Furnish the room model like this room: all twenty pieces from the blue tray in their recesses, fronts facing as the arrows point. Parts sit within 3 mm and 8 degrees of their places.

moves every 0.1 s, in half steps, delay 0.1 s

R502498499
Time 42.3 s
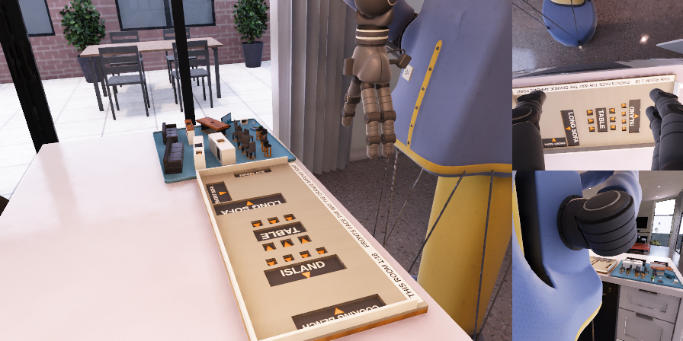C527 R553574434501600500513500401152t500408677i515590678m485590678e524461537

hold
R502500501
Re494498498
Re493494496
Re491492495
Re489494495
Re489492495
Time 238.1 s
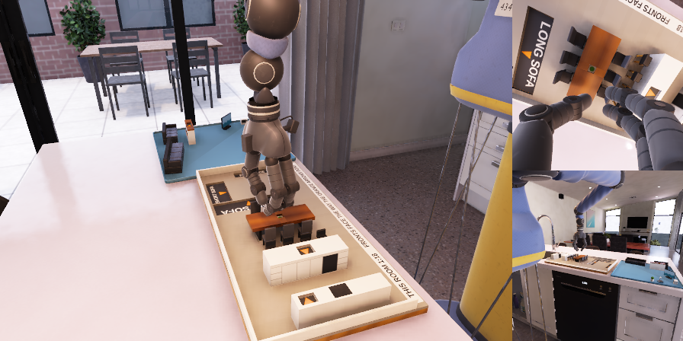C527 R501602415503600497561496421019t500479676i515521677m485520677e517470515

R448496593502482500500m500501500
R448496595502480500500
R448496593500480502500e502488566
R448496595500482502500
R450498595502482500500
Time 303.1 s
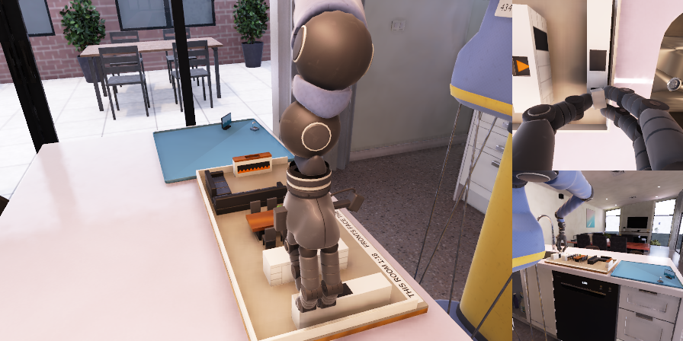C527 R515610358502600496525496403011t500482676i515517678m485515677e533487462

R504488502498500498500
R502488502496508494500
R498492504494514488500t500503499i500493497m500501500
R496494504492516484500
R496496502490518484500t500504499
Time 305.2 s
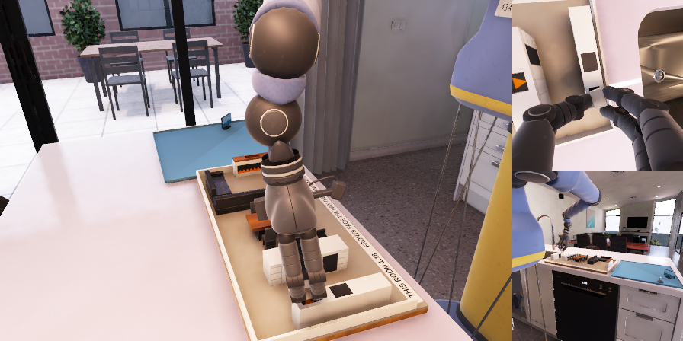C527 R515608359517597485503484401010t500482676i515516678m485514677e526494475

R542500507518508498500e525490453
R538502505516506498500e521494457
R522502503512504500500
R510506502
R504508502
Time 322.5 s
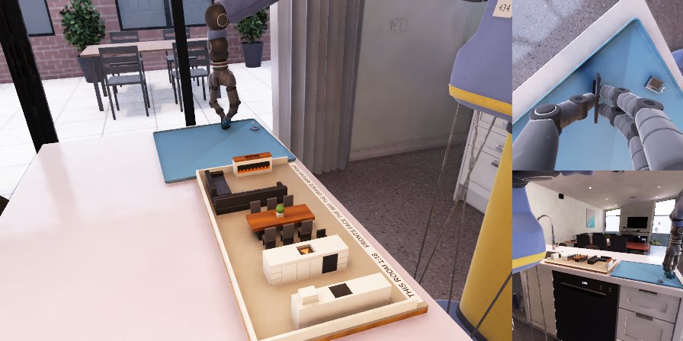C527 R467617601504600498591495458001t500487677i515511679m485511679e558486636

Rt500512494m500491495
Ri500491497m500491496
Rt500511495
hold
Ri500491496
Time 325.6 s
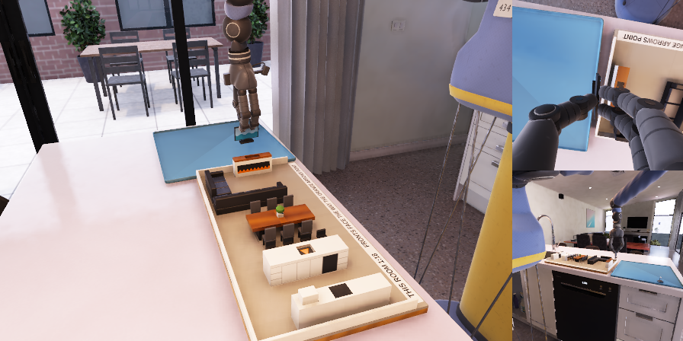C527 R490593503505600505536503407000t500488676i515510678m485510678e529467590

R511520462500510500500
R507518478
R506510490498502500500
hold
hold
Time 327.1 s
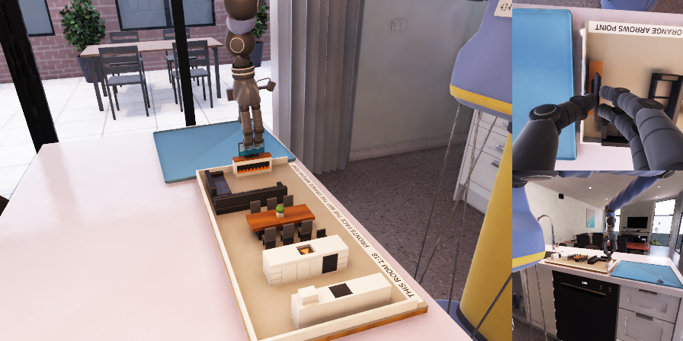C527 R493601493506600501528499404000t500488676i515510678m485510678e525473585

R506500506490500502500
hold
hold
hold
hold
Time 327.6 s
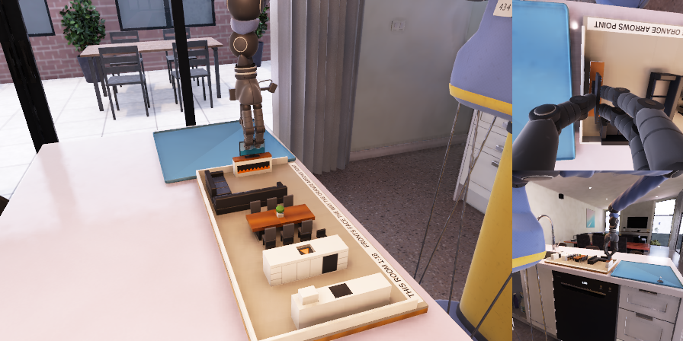C527 R493602494504600494528493404000t500488676i515510678m485510678e528475592

Rt500510496m500492497
Rt500504499i500496499m500496499
Rt500499500i500501500m500501500
Rt500498500i500502500m500502500
Rt500497500i500503500m500503500
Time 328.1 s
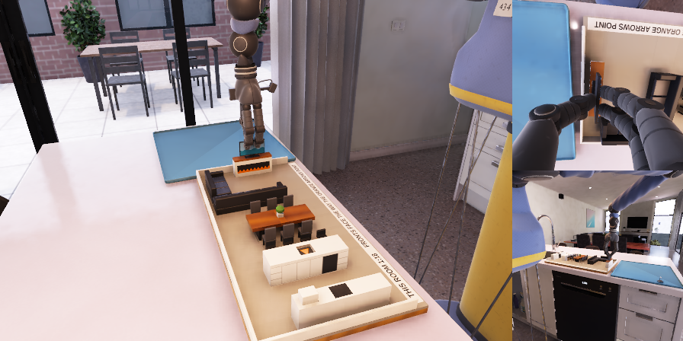C527 R493602495504600494528493404001t500487676i515511678m485511678e528475592

Rt500496500i500504500m500504500
hold
Ri500503500m500503500
hold
Rt500499500
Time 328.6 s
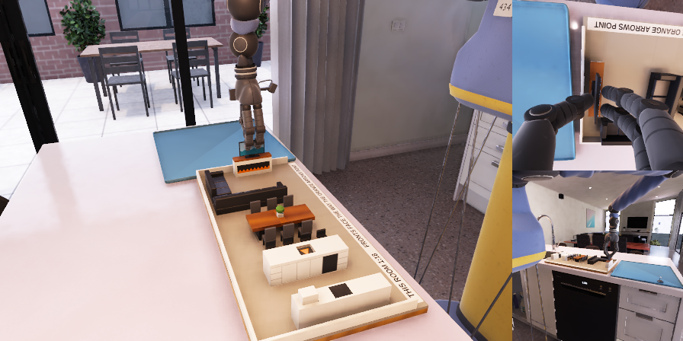C527 R493602495504600494528493404010t500483677i515515678m485515678e528475592

Rm500501500
R502488500
R504478500
R504470498
R504468498
R504476498
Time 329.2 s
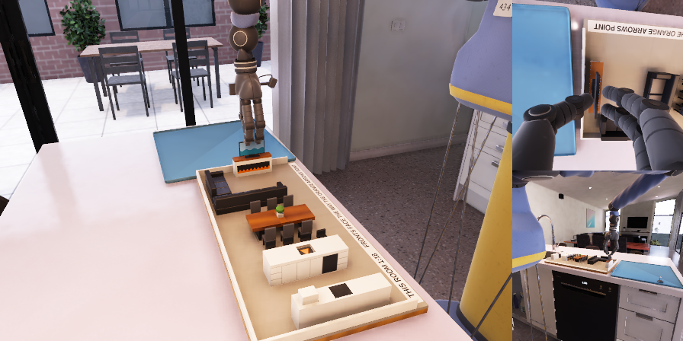C527 R493598495504600493528493404012t500482677i515516678m485517678e529473593

hold
R502496498
hold
hold
Rt500494503i500506502m500506502
Rt500474507i500527506m500526506
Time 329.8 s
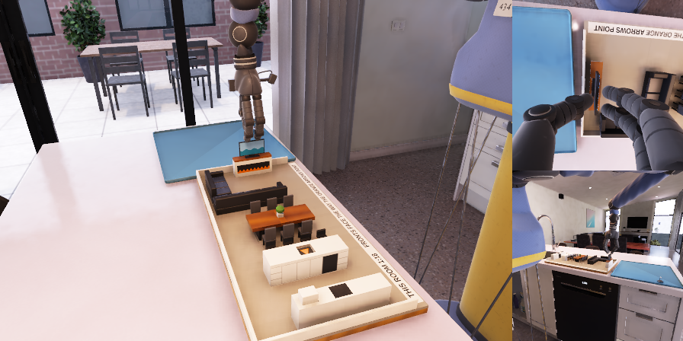C527 R493596495504600494528493404012t500482677i515516678m485517678e529472593

Rt500452506i500549505m500552505
Rt500437499i500555501m500556501
Rt500449494i500551495m500551494
Rt500471493i500532493
Rt500488495i500517495
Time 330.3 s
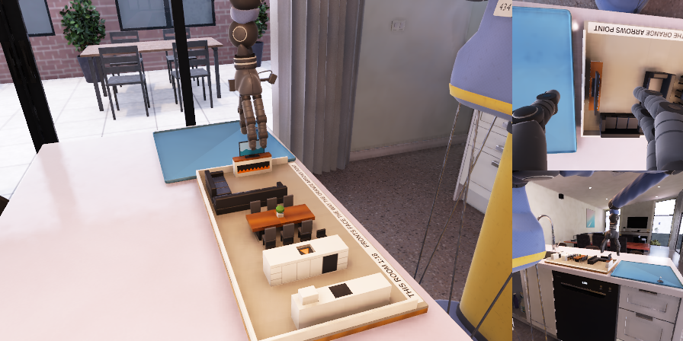C527 R493596495504600494528493404132t500420681i515574683m485575683e529472593

hold
Rt500500499i500500499m500500499
R504484502t500509500i500490500m500491500
R504466510500504500500t500512500i500488500m500489500
R503456540500512502500t500512500i500489500m500489500e525482539
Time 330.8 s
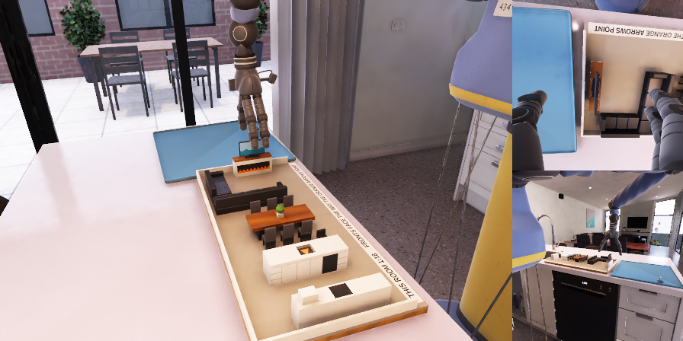C527 R493595495504600494528493404152t500411677i515587678m485587679e529471594

R504460576502520502500t500509499i500489499m500490499e540486567
R504472600502526500500t500506500i500489500m500490500e548502583
R505486608502530500500t500505500i500489500m500490500e550512583
R503492610504530500500t500506500i500488500m500489500e552516581
R505496608504530500500t500507500i500488500m500489500e554518579
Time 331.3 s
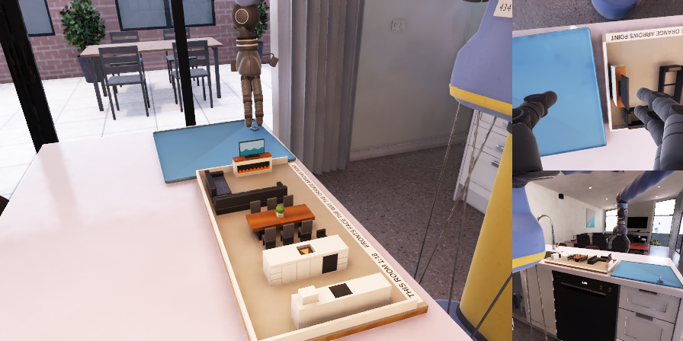C527 R494587515502600494509493401120t500426677i515568678m485570679e541469612

R505498608504530500500t500508500i500489500m500489500e558520579
R505496608504528500500t500508500i500488500m500489500e558522573
R507496608504528500500t500508500i500488499m500489500e560524569
R505496610504530500500t500508499i500488494m500489498e562524567
R505498610504530500500t500509500i500488488m500488493e562526563
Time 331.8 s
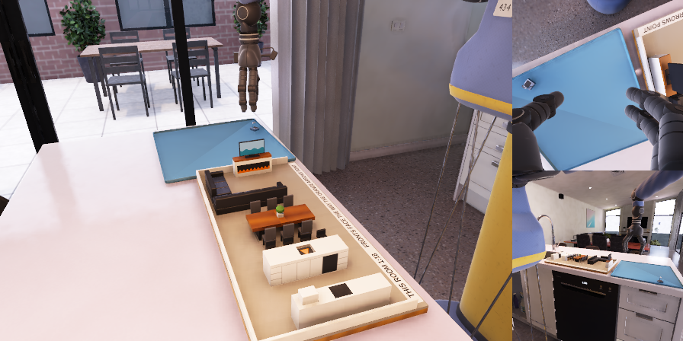C527 R494587545501600495482496402092t500437677i515551678m485554678e557474632

R505498608504528500500t500509500i500487484m500488488e559528557
R505504608504530500500t500509500i500489487m500487484e557528551
R503512606504530500500t500512493i500489493m500489488e555530547
R504532598504528500500t500512489i500492498m500490493e547530537
R504554588504528500500t500512485m500492498
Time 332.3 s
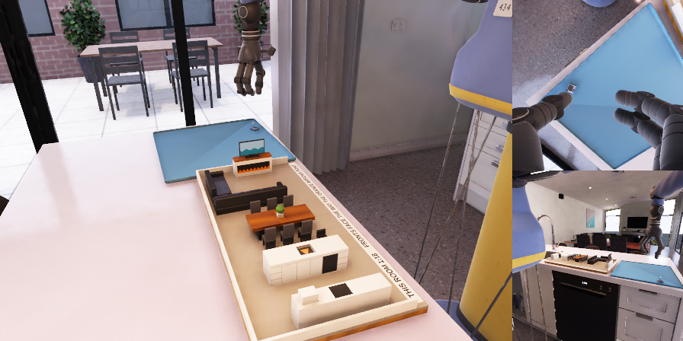C527 R495589575500600497455497411059t500451676i515532661m485534662e574482648

R502572568504528500500t500512487
R501586550504530500500t500510492m500497500
R503586528502526500500t500507497
R502576512502520502500t500505500e490514494
R504558504502516502500t500494504i500498499m500499499
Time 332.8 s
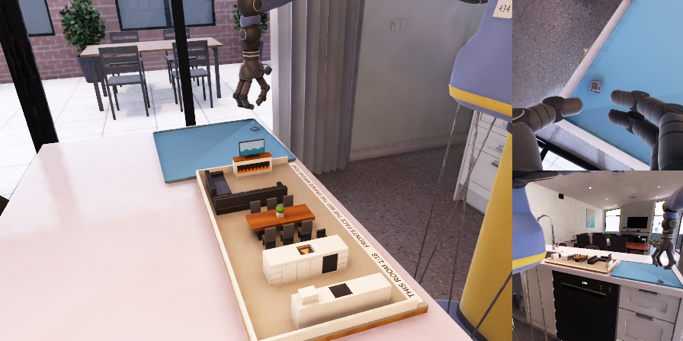C527 R495609593501600499433500426034t500469658i515526660m485526660e578490652

R504538500500510502500t500502500i500500499m500500499
R504520500500504502500m500501500
Ri500501500m500501500
hold
hold
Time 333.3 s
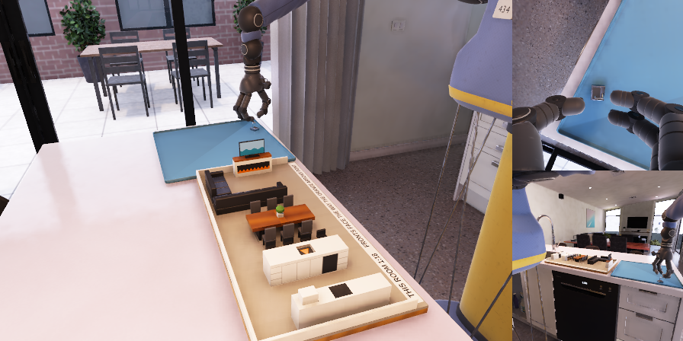C527 R495619594500600500427500431032t500471659i515526660m485526660e577491651

R502504496
R502514494e492514496
R502528496e492522496
R502540498
R502536498
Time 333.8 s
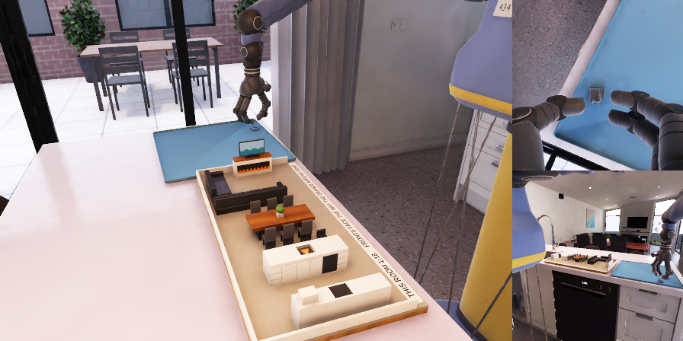C527 R495623593500600500427500431032t500472659i515526660m485526660e576493650

R502522498
R504510498e498512500
Re502512502
hold
Rt500504500i500496500m500496500
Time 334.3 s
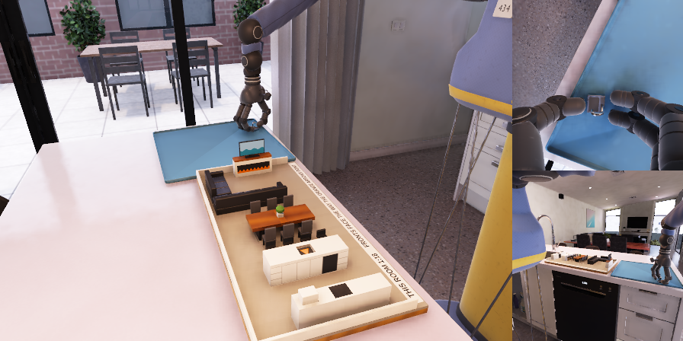C527 R495629593500600500427500431032t500472659i515526660m485526660e575496650

Rt500504500m500495500
Rt500504500i500495500
Rt500503500i500495500m500495500
Rt500503500i500496500m500495500
Rt500503500i500496500
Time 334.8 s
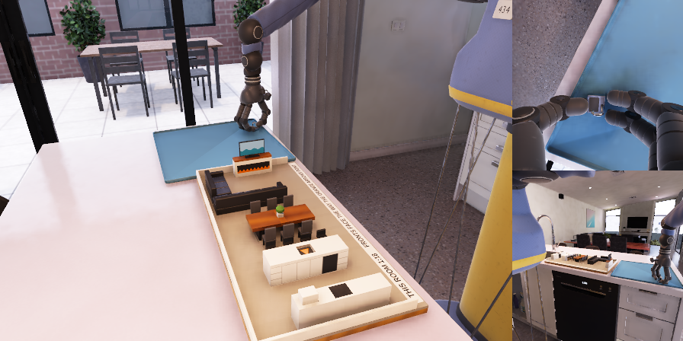C527 R495629593500600500427500431022t500476659i515521660m485521660e575497650

Rt500503500i500496500m500495500
Rt500499499i500495500m500501500
Rt500501499i500499500m500499500
Rt500503498i500499499m500498499
hold
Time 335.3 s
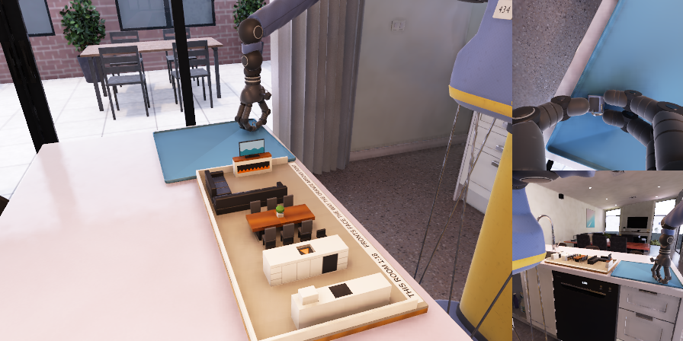C527 R495629593500600500427500431018t500477659i515517660m485518660e575497650

Rt500505498i500498499m500497499
hold
Ri500497499
hold
R502494498
R502478498500496500500
R502458498500492500500
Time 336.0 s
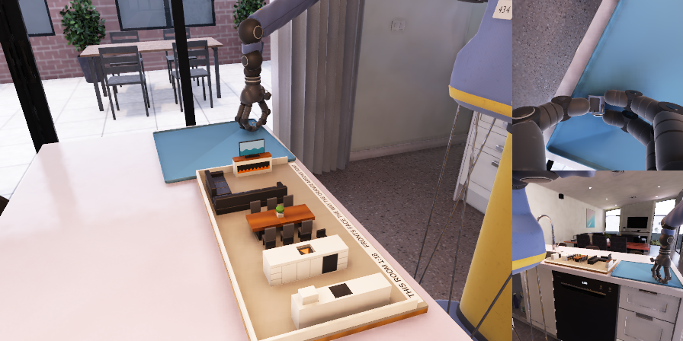C527 R495629593500600500427500431017t500478659i515518660m485518660e575497650

R504440496500480500500
R506430492500470498500
R504428486498464498500
R503426478498462500500e502480500
R505430470500462500500
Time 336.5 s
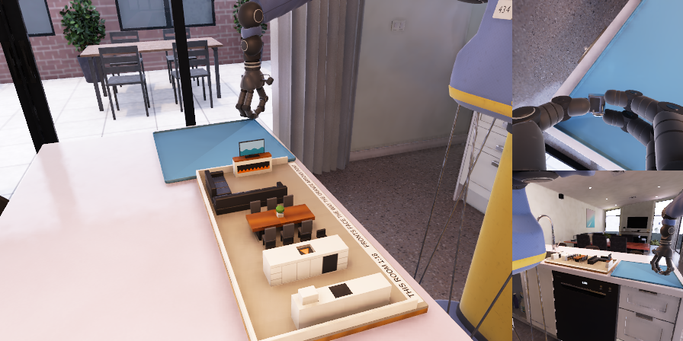C527 R495614592500600499444499417017t500478659i515518660m485518660e578494652

R507434460500462498500
R509444452500460498500
R507452444500460498500
R510464436500462498500
R510472430500462498500e463478471
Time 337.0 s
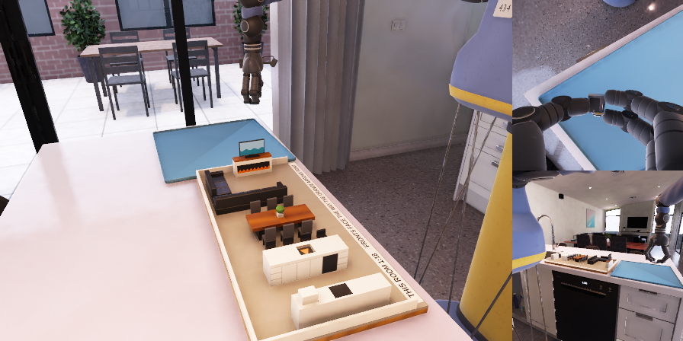C527 R497598581501600499477499403017t500478659i515518660m485518660e575489650

R512482428500462498500e463478471
R510488426498462500500e463484469
R510494424498462500500e461486467
R510498426498462498500e459490465
R512498424498462498500e457490461
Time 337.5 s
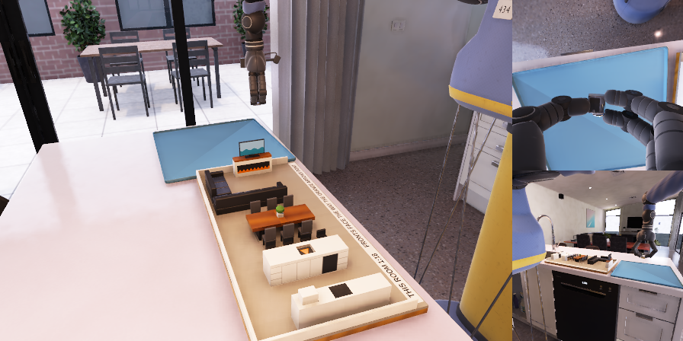C527 R499595562502600499513498401017t500478659i515518660m485518660e565483642

R512498424500462498500e457490461
R512496426500462498500e457488457
R512496424498462498500e459484455
R512496424498462500500
R510496426500460500500
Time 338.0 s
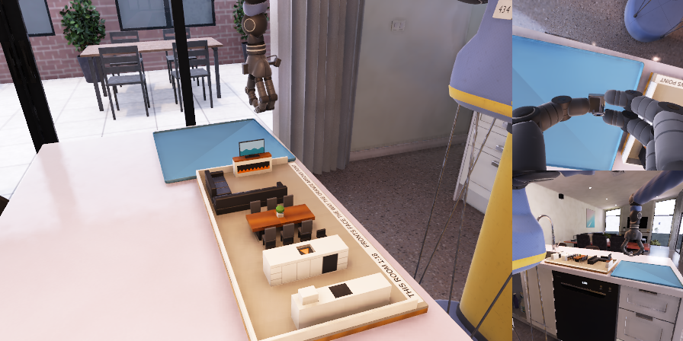C527 R501595542504600499547497412017t500478659i515518660m485518660e553479629

R510496426500460498500
R510498424498462498500
R512498426498462498500e463490449
R512496426500462500500t500503499i500496498e461484439
R510496424500462500500
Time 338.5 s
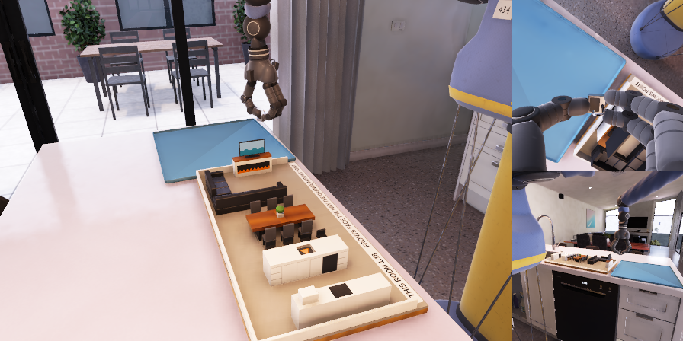C527 R503595522505600500576496435017t500478659i515518660m485518660e541475614

R512496424500462498500
R512496426500462498500
R510498426500462500500e466490433
R512498426500462500500e468490433
R512496424498462498500e470494429
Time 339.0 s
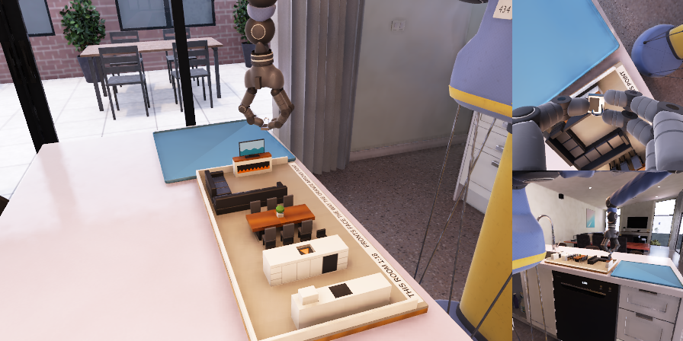C527 R506595502506600503594496466017t500478659i515518660m485518660e530471595

R512496424500462498500e472494431
R512498426500462500500e474494429
R512498426500462500500e476494427
R512496426500462500500e478496424
R512496426500462500500e482492424
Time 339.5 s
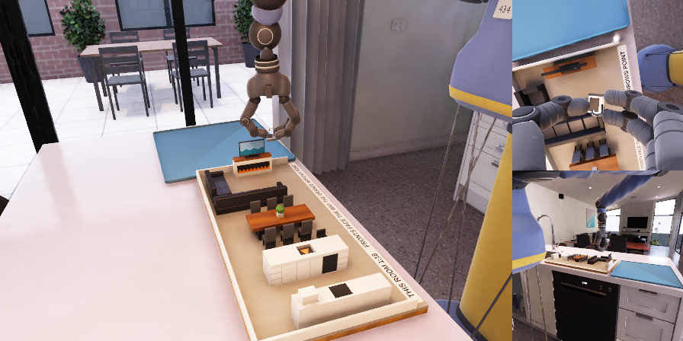C527 R508595482506600505600494501017t500478659i515518660m485518660e523468575

R512496424500462500500e484492422
R510496424500462500500
R512498426500462500500
R512498426500462500500
R512496426500462500500
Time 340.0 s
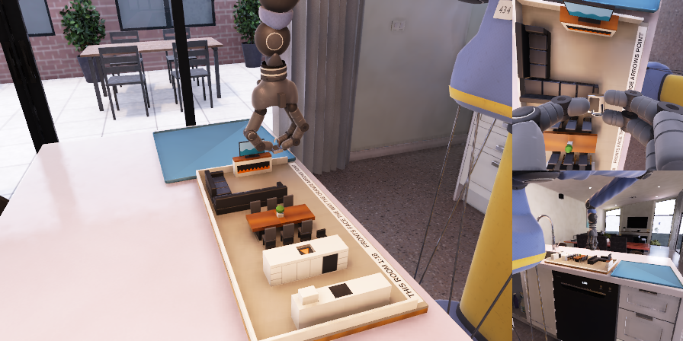C527 R510595461504600507593494537017t500478659i515518660m485518660e519466553

R512496426500462500500
R512496426502462500500e498492418
R512498426502462500500e502488416
R512498424500462502500
R514498424500460500500
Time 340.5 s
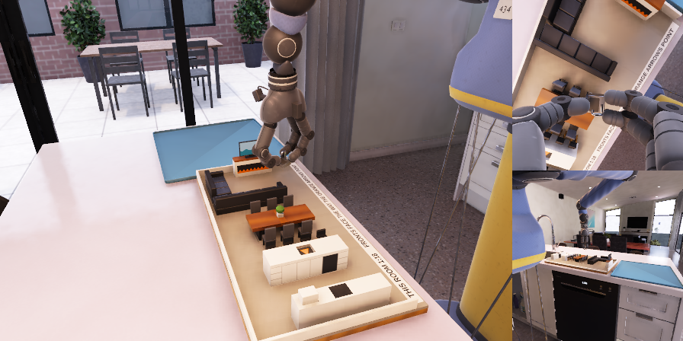C527 R512595442501600510574492567017t500478659i515518660m485518660e518463531

R512496426502460500500
R512496426502462500500
R512498428500462502500
R512498428500462502500
R512500426500462502500e518494426
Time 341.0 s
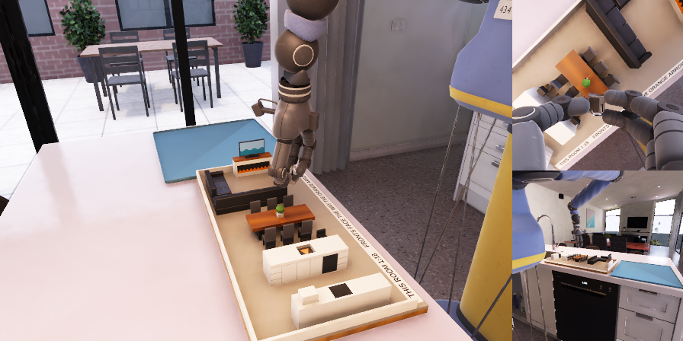C527 R515595422498599511544491589017t500478659i515518660m485518660e521461510

R512502426500462500500e520496423
R512506426500462500500
R512512428500462502500
R512522432500462502500
R511532438500462502500
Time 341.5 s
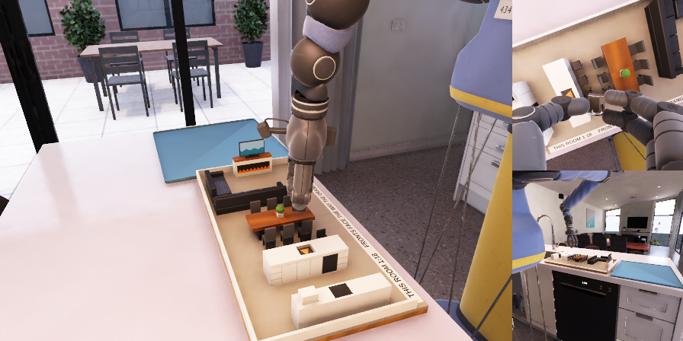C527 R517597402494599510510491599017t500478659i515518660m485518660e526460490

R509540448500464502500
R509542462500468502500
R505542478500474502500
R506536490498480500500
R502524496498488500500
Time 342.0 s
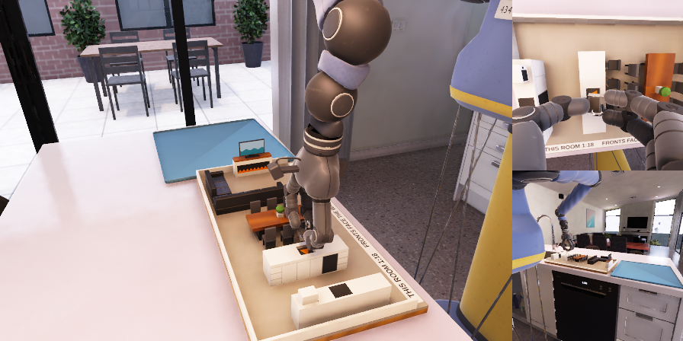C527 R519608389490599508479490597017t500478659i515518660m485518660e530466476

R502512500
hold
hold
hold
R500502500498500500500
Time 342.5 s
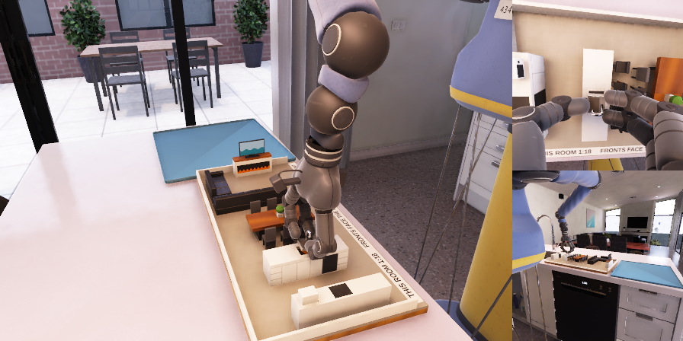C527 R519611389490599507473491596017t500478659i515518660m485518660e530468476

R498508502498498498500
R498508502
R500504500
R506502498
R510500496498500500500
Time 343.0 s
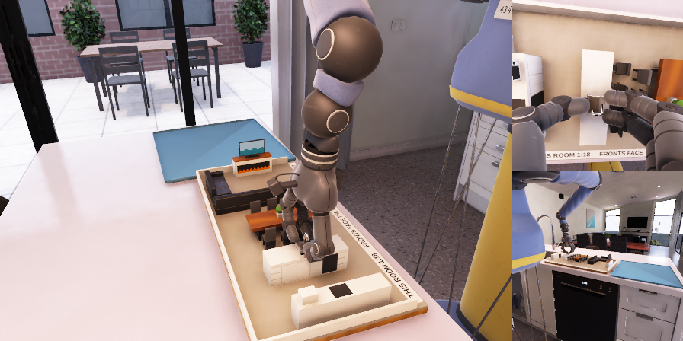C527 R518613389491599506472492596017t500478659i515518660m485518660e529469477

R508502496496500494500
R502504500492500488500
R498504502490500484500
R496504504492500486500
R498500500494500492500
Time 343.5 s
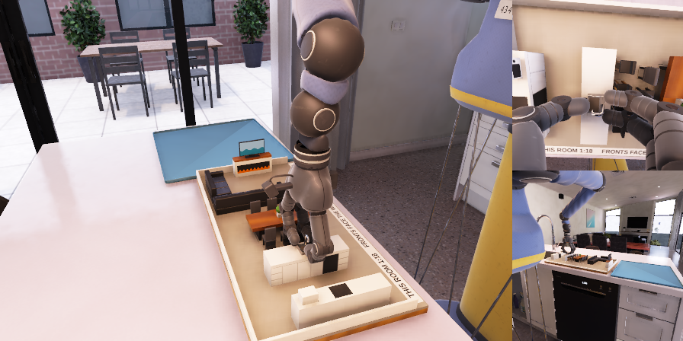C527 R518614389499600500472500596017t500478659i515518660m485518660e526472483

hold
R504498498
hold
hold
hold
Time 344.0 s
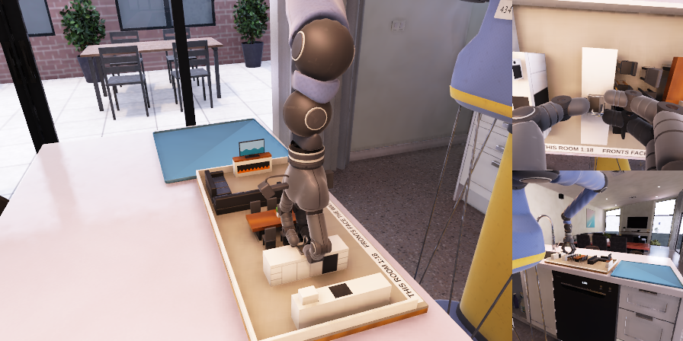C527 R518615389501600498472502596017t500478659i515518660m485518660e524474485

hold
R504498500
R504498500
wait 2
Rt500502499i500498499m500499500
Rt500499500i500499500m500499500
Rt500498500i500502500m500502500
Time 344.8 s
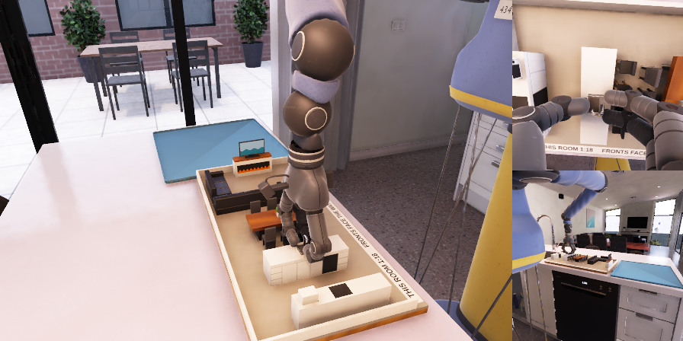C527 R518615390502600498472502596017t500478659i515518660m485518660e524474486

Rt500497500i500503500m500503500
Rt500497500i500506500m500506500
hold
Rt500500499
hold
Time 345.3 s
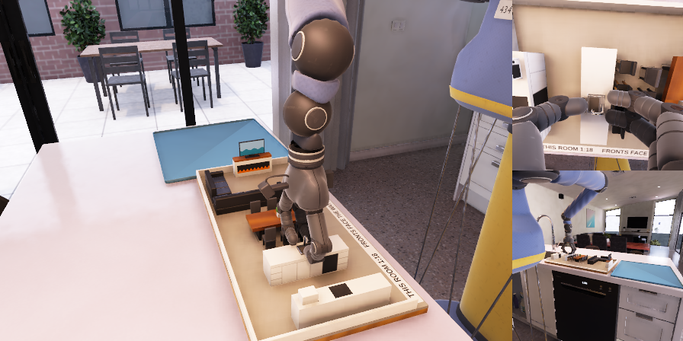C527 R518615390501600498472502596025t500474659i515522660m485522660e524474486

R502488500
R502472500
R502450498e506468502
R504428498e510454502
R502410500t500493500i500508500m500508500
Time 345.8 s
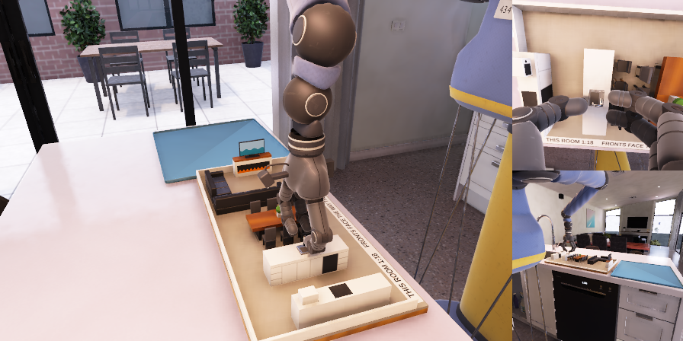C527 R518607389501600498472502596026t500475659i515523660m485523660e525470487

R498406504t500487504i500516508m500516508
R490402508t500484513i500517515m500517515
R482406518502500498500t500484516
R473412525m500505507
R465422529i500505504m500505504
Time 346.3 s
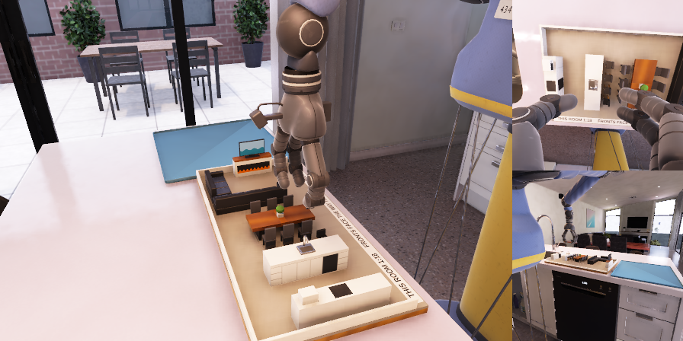C527 R515582393502600498472502596063t500456672i515541674m485541674e527454493

R463436531t500496502m500504502
R467450529t500499500
R473464525
R480474516e504484510
R490484508
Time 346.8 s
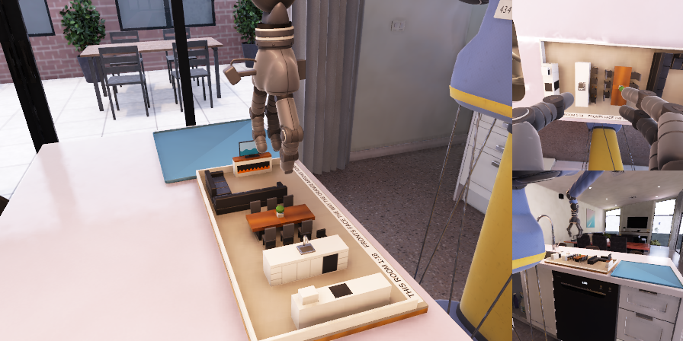C527 R506569400502600498472502596071t500452675i515546677m485545677e528444502

R498492502
hold
hold
hold
hold
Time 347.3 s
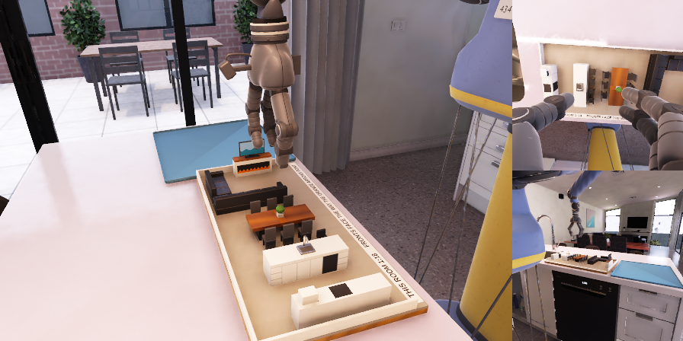C527 R505567401502600498472502596070t500453675i515546677m485545677e529442503

hold
hold
hold
hold
hold
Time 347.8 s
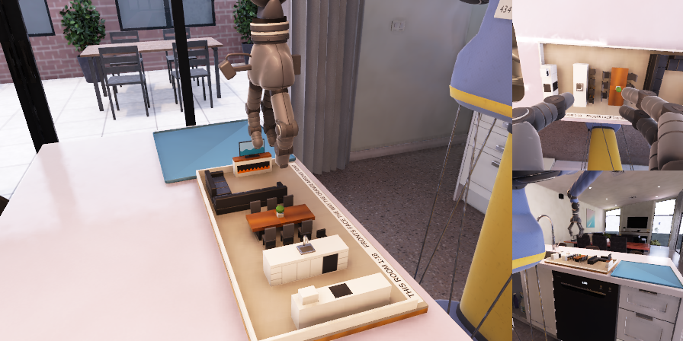C527 R505567401502600498472502596070t500453675i515546677m485545677e529442503

done
